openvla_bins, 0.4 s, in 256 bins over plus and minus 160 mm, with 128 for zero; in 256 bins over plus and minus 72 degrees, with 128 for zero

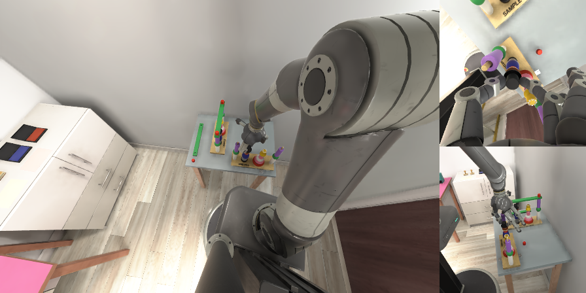R 154 1 783, 0 48 88, 73 -60 32, 27, tips 0 -26 176, 30 111 167, 0 24 178, -30 112 167. Camera 871, 0 -48 -88

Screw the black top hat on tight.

128 128 128 128 90 58 52 128 127 128 128 136 123 128 129 128 128 135 122
